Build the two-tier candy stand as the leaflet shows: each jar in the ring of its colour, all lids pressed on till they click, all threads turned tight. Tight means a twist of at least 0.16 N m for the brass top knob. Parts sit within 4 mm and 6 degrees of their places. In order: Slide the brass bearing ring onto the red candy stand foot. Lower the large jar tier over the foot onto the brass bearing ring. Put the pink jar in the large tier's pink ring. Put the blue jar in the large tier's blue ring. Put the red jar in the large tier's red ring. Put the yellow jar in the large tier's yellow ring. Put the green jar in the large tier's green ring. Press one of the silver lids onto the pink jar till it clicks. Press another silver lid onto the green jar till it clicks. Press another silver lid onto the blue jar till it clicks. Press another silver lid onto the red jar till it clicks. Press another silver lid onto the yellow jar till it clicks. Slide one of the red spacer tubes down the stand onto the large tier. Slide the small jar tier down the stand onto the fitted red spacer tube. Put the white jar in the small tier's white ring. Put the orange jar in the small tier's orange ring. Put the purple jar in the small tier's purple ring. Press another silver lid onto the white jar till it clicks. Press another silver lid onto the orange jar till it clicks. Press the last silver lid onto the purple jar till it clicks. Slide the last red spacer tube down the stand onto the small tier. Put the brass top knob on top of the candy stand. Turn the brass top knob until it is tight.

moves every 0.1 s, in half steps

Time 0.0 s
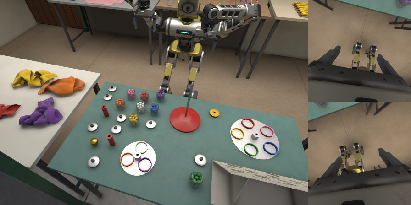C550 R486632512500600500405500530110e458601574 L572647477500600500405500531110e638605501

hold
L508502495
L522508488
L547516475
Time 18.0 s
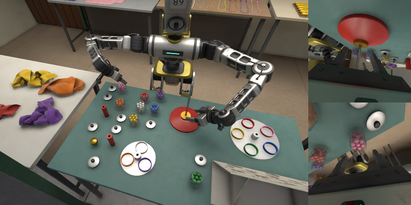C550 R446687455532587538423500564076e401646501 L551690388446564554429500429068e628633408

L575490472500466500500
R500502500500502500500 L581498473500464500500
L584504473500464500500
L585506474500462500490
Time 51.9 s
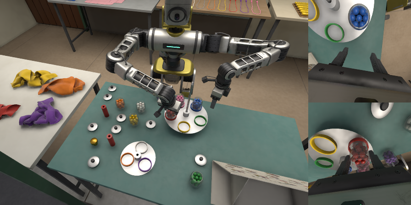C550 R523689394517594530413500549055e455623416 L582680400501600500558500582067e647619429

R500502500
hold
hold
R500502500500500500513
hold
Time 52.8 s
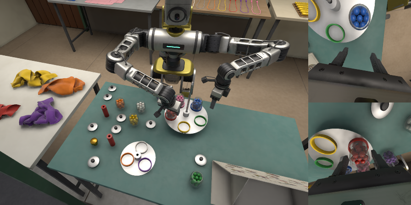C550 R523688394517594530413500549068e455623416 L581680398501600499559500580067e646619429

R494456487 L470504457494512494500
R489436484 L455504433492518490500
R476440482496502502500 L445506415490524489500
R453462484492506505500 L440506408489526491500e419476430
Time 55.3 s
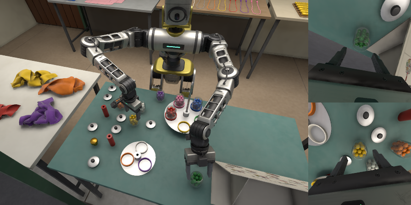C550 R470689388500600500425500566076e421616438 L546688306505587450599500511076e582629393

hold
hold
R500514500
R498530499
R498544499
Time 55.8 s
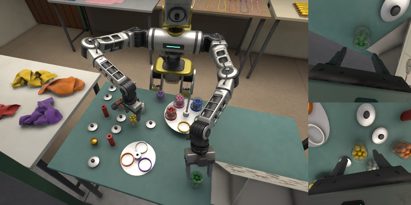C550 R470694388500600500425500566076e421617437 L546688306505587451599500511076e582629393

R498548499
R498542499
R498528499e502506497
R500514500
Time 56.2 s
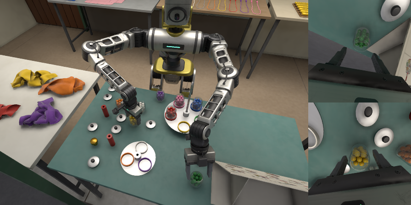C550 R470701388500600500425500566076e422621436 L546688306505587451599500511076e582629393

R500502500
hold
R499500502500502500475
R500500500
R500500500500500500500
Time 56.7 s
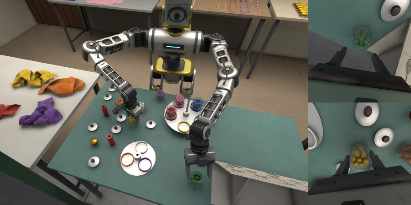C550 R470701388500600500426500567055e422621436 L546688306505587451599500511076e582629393

hold
hold
R500500500500500500494
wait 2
R501482498 L502498515
R507464497 L504496535499500497500e538472500
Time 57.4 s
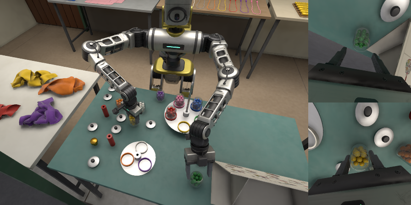C550 R470700388500600500425500567055e422620436 L546688307505587451599500511076e584628393

R528446489 L508492562e562458506
R553438479 L510492582e574452514
R577446468 L516492593502500501500
R589460464 L520490598
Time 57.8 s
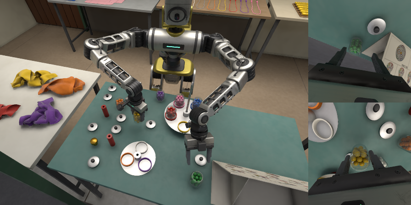C550 R480689384500600500425500567055e429615431 L548686323506586450599499511076e598619396

R595474463 L528488598
R596482461 L540488594
R598486461 L556488583
R598486461e595498463 L569488570
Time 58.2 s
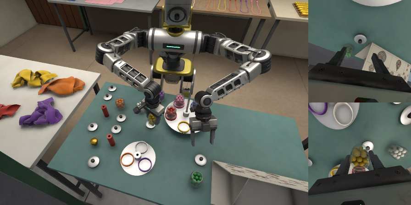C550 R501684375500600501425500567055e446615420 L557683343506586450599500511076e615614402

R601488465 L583488553
R600488469 L592488537e584498558
R600490476 L599488523e581506563
R600490485 L598488513e574512566
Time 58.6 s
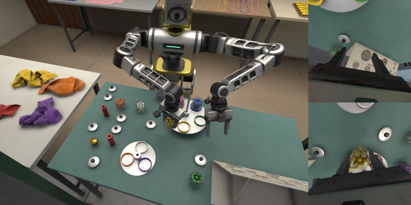C550 R522682369500600501425500567055e468616415 L576681352505587450599500511076e633614414

R589496509 L590490508e561518560
R570500528 L575492505e551522554
R544508528 L553494506e536522540
R523514519 L536496504e523518527
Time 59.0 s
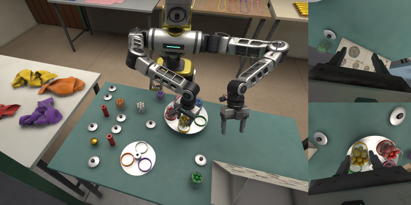C550 R538682372500600500425500567055e480617414 L592679353505587450599500510076e644618426

R509510508 L518500502e510512511
hold
hold
hold
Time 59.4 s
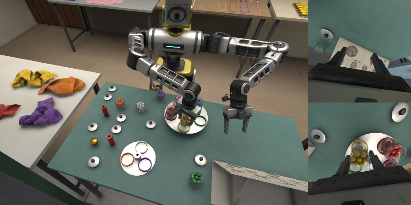C550 R539683373500600500425500567055e481618414 L595679353506587451599499511076e645620427

hold
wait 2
R498510499
R497520501
R499524502
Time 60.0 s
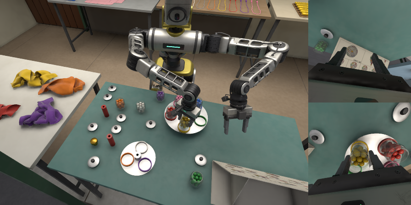C550 R539686373500600500425500567055e481619414 L595679353506587451599499511076e645620427

R499522502
R500520500
R500516500
R500508500
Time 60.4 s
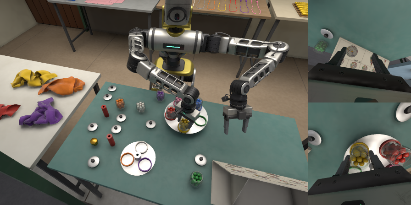C550 R539690373500600500425500567055e481621414 L595679353506587451599500511076e645620427

hold
hold
R500502500500500500513
hold
hold
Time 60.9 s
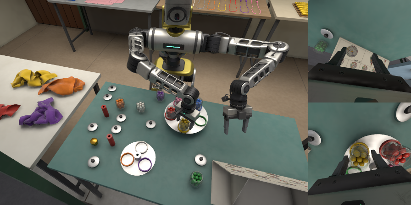C550 R539690373500600500425500567068e481621414 L595679353506587451599500511076e645620427

hold
R499490502
R500474500
R498454499
R497436498
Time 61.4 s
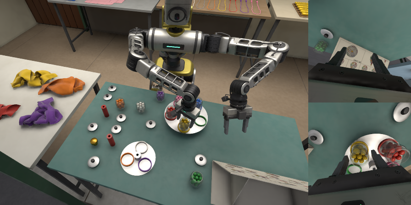C550 R539685373500600500425500567068e480619414 L595679353506587451599500511076e645620427

R475440491 L491500499
R441458477 L476500497
R414478467 L452502493499500502500
R400490463 L426506493
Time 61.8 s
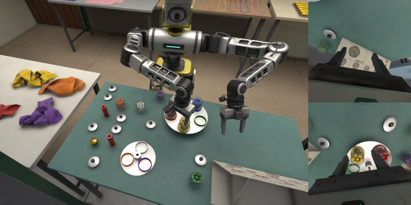C550 R528676369500600500425500567068e472614415 L589679353505587450599500511076e643619423

R398496463500500500474 L409508490500500500500
R396500462 L401506484e427478432
R396500462 L401506477e420482435
R398500463 L403508469e417492440
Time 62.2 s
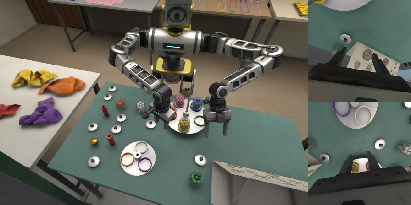C550 R505675361500600500425500567042e459615416 L569680349506587450599500511076e628615410

R397502468 L410510455e414500445
R396506474 L421510438e410502452
R393508482 L438508423
R392510491 L457506411
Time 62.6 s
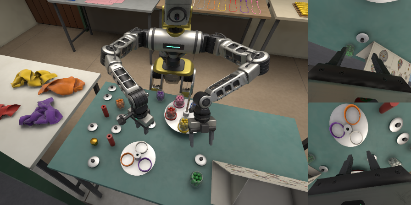C550 R483676356500600500425500567042e448617419 L552683337506587451599500511076e609616399

R393514501 L471506404
R394518511e441500529 L482508398
R396520522e437500536 L490510404
R398520530 L495512414
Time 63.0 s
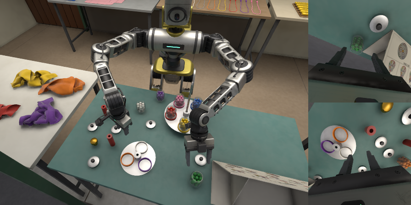C550 R460679358500600500425500567042e435618426 L547685316505587451599500511076e593623394

R401524537 L495514433
R404526543 L499516457
R406526547 L502512478
R406528547
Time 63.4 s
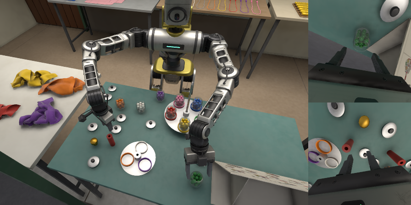C550 R439685367500600500425500567042e421620437 L546688307505587451599500511076e582629393

R407530545 L502500497
R407534545
R415536541
R427540537e476512534
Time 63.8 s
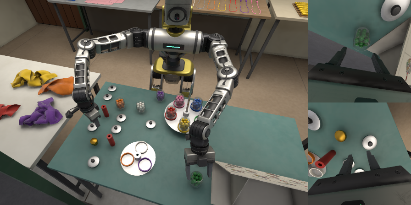C550 R419692377500600500425500566042e412624448 L546688306505587450599500511076e582629393

R447540528
R470532514
R487522506
R496510502
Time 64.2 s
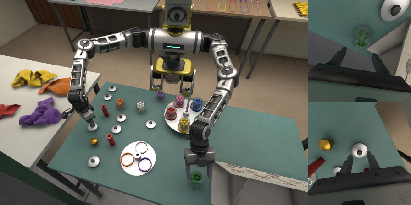C550 R412699381500600500425500567042e410627451 L546688306505587450599500511076e582629393

hold
R501500498
R501500498
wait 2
L500514500
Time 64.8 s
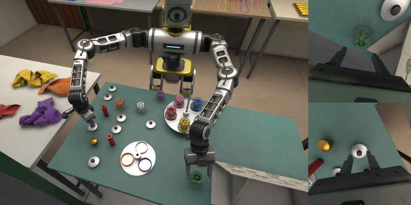C550 R411700381500600500425500567042e410627451 L546688306505587450599500511076e582629393

L499530502
L499546502500498500500
L499552502
L499542502
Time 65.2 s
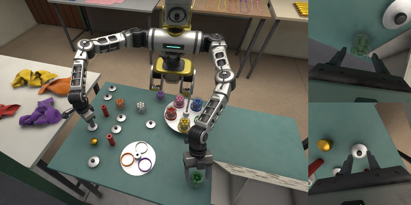C550 R411700381500600500425500567042e410627451 L546698307506587451599500512076e580634393

L500528500
L500514500
hold
hold
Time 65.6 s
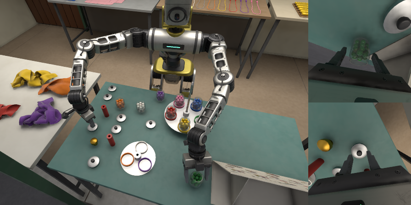C550 R411699381500600500425500567042e410627451 L546700307506587450599500512076e580636394

L500498500500500500475
hold
hold
L500500500500500500494
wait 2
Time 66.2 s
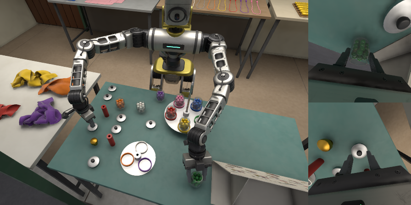C550 R411699381500600500425500567042e410627451 L546700307506587450599500512055e580636394

L501484503500504500500
L501468510500508500500
L505458529500518500500
L510458551500528500500
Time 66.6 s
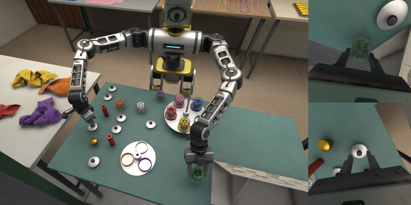C550 R411700381500600500425500567042e410627451 L546694311501587450600500502055e587631393

L515460569500534500500
L515462581500536500500
L515466585502538501500e594462531
L515468585502538501500
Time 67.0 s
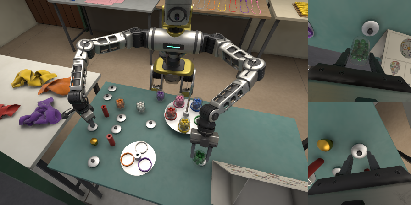C550 R411699381500600500425500567042e410627451 L550686328487586451597500475055e609622398

L515472588500538500500
L516476591500538500500
L516480591502538501500
L517484589503538499500
